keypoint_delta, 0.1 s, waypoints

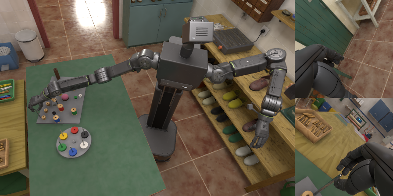R -565 1055 643, -28 95 -11, -88 -30 -37, 13, tips 12 27 104, 20 53 106, 5 52 106, -8 34 55, -18 33 50. L 639 823 419, 0 100 0, 18 0 98, 81, tips 13 10 103, 18 -89 104, 3 -90 105, -11 -90 102, -24 -88 86. Base. Camera 1156, 10 79 60, 99 -12 0

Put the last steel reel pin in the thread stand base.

R500506500497499499504502502t500500500i501501500m500500500r500500500l500500500 L500500500500500500500500500 B500500500
